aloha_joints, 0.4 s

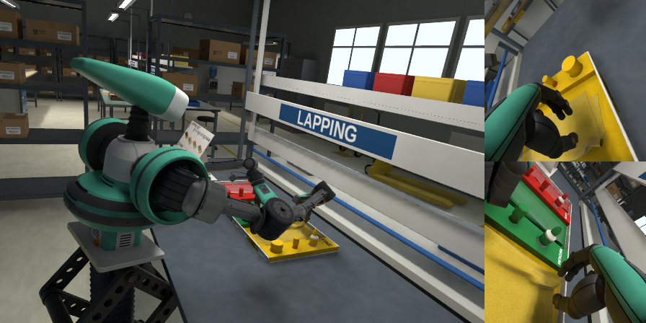R joints 72 27 -53 49 94 -58 -65, 696 -159 924, 25 11 -96, 39 90 21, 27, tips 15 26 124, 24 67 125, 7 68 126, -10 41 66, -22 39 60. L joints 67 10 -58 75 75 -73 -47, 524 -95 926, 13 -1 -99, 9 100 0, 28, tips 15 -25 124, 24 -68 125, 6 -68 125, -10 -40 66, -21 -39 60. Torso joints 262. Base. Camera -373 -892 1491, 66 70 -27, 75 -66 11
[1.175, 0.178, -1.015, 1.303, 1.317, -1.270, -0.813, 0.29, 0.015, -0.025, 0.124, 0.024, -0.068, 0.125, 0.006, -0.068, 0.125, -0.010, -0.040, 0.066, -0.021, -0.039, 0.060, 1.254, 0.477, -0.924, 0.861, 1.642, -1.011, -1.133, 0.28, 0.015, 0.026, 0.124, 0.024, 0.067, 0.125, 0.007, 0.068, 0.126, -0.010, 0.041, 0.066, -0.022, 0.039, 0.060, 0.262, 0.000, 0.000, 0.000]

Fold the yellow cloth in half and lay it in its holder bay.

[1.201, 0.138, -1.018, 1.282, 1.313, -1.281, -0.785, 0.29, 0.015, -0.025, 0.124, 0.024, -0.068, 0.125, 0.006, -0.068, 0.125, -0.010, -0.041, 0.065, -0.022, -0.039, 0.059, 1.269, 0.539, -0.950, 0.906, 1.684, -1.035, -1.121, 0.28, 0.015, 0.025, 0.124, 0.024, 0.067, 0.125, 0.006, 0.068, 0.125, -0.010, 0.041, 0.066, -0.022, 0.039, 0.060, 0.263, 0.000, 0.000, 0.000]
